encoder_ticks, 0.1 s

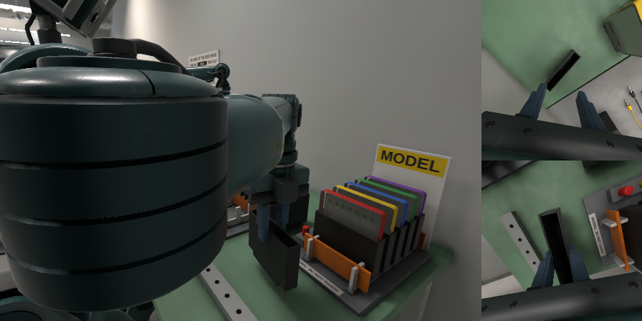R joints 74 90 -75 130 -90 89 -41, 314 -363 112, 0 0 -100, 99 -16 0, 24. L joints 106 37 -99 70 -78 95 -108, 562 259 214, 0 0 -100, -65 76 0, 50. Torso joints 347. Base. Camera 54 -651 358, 53 80 -28, 84 -55 1
2895,3074,1196,3525,1019,3066,1581,24,3255,2474,922,2845,1158,3129,824,50,347,0,0,2048

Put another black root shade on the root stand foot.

2961,3019,1195,3557,1055,3123,1652,0,3253,2474,923,2844,1157,3128,823,50,348,0,0,2048
